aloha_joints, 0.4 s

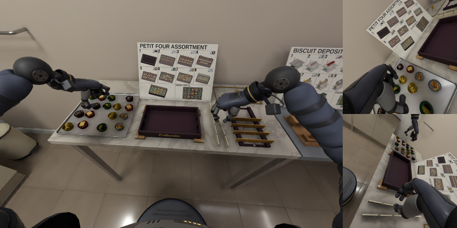R joints 52 54 -36 117 90 -84 -19, 452 -190 102, 0 -3 -100, 33 94 -3, 14, tips 15 32 124, 24 61 125, 6 61 125, -10 40 66, -21 39 59. L joints 62 75 -50 112 84 -68 7, 511 331 122, 0 0 -100, -89 45 0, 29, tips 16 -16 107, 16 -77 108, 6 -44 74, -10 -40 66, -21 -39 60. Torso joints 624. Base. Head 2 48. Camera 129 3 484, 67 3 -74, 4 -100 0
[1.090, 1.317, -0.880, 1.949, 1.461, -1.179, 0.129, 0.30, 0.016, -0.016, 0.107, 0.016, -0.077, 0.108, 0.006, -0.044, 0.074, -0.010, -0.040, 0.066, -0.021, -0.039, 0.060, 0.899, 0.946, -0.635, 2.043, 1.577, -1.466, -0.329, 0.14, 0.015, 0.032, 0.124, 0.024, 0.061, 0.125, 0.006, 0.061, 0.125, -0.010, 0.040, 0.066, -0.021, 0.039, 0.059, 0.624, 0.000, 0.000, 0.000, 0.039, 0.837]

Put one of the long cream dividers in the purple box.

[1.090, 1.318, -0.880, 1.950, 1.461, -1.179, 0.129, 0.30, 0.016, -0.016, 0.107, 0.016, -0.077, 0.108, 0.006, -0.043, 0.073, -0.010, -0.040, 0.066, -0.021, -0.039, 0.060, 0.869, 0.952, -0.638, 2.057, 1.634, -1.486, -0.452, 0.14, 0.015, 0.033, 0.124, 0.024, 0.061, 0.125, 0.006, 0.061, 0.125, -0.010, 0.040, 0.066, -0.021, 0.039, 0.060, 0.624, 0.000, 0.000, 0.000, 0.039, 0.837]
